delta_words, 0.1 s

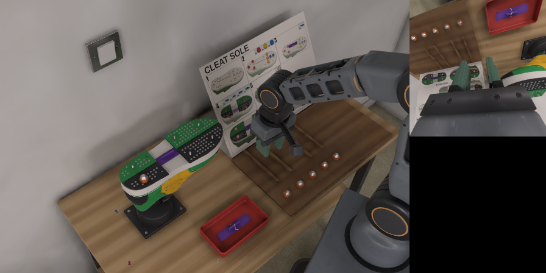R 152 886 712, -1 100 0, -82 -1 -57, 33. Camera 1118, -1 77 64, 100 1 0

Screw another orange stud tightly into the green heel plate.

R right 52 down 30 away 26 tipaway 1 ccw 20 tipright 1
